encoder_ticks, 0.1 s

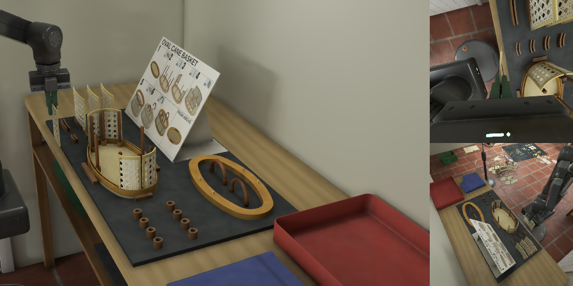R joints -33 1 117 1 62 -49, 306 87 148, 1 1 -100, 99 -14 0, 2. Torso joints 372. Base. Camera -58 -1510 824, 45 78 -44, 87 -49 4
1668,2056,3377,2054,2751,1490,2,372,0,0,2048

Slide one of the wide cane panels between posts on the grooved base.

1822,2072,3360,2051,2758,1366,0,372,0,0,2048
